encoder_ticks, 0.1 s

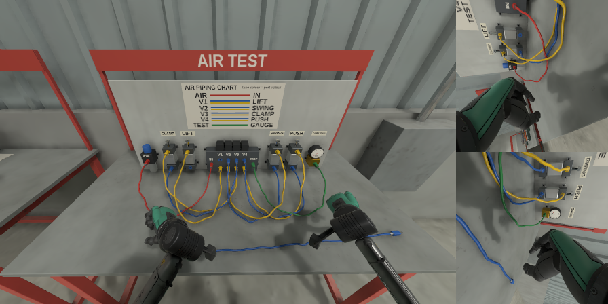R joints -8 29 -1 128 -19 -77 -8, 423 -402 944, 7 -77 -63, 100 9 0, 13, tips 15 27 124, 15 67 126, 7 44 75, -10 40 66, -21 39 59. L joints -1 13 -32 129 -51 -102 1, 368 231 941, -5 76 -65, -100 -6 0, 13, tips 15 -27 124, 15 -67 125, 7 -43 74, -10 -40 66, -21 -39 59. Torso joints 319. Base. Head 0 30. Camera 116 1 1395, 84 0 -54, 0 -100 0
1953,2380,2037,3505,1829,1166,1957,13,15,27,124,15,67,126,7,44,75,-10,40,66,-21,39,59,2038,2191,1680,3514,1467,888,2063,13,15,-27,124,15,-67,125,7,-43,74,-10,-40,66,-21,-39,59,319,0,0,2048,2047,2387

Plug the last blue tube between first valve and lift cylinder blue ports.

1953,2380,2037,3505,1828,1165,1957,13,15,28,124,15,66,126,7,44,75,-10,40,66,-21,40,59,2037,2191,1681,3514,1468,888,2063,13,16,-28,124,16,-67,125,7,-43,74,-10,-40,66,-22,-39,59,319,-2,-46,2048,2049,2386
